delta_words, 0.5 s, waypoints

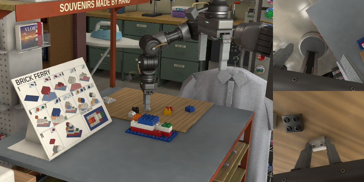R 65 612 1739, 0 100 0, -16 0 99, 31. L 216 241 1077, 0 100 0, -31 0 95, 110. Base. Camera 639, 1 30 95, 100 -3 0

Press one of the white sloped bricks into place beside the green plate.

R right 1 up 23 near 7 tipaway 0 close 12 L right 0 B500500500
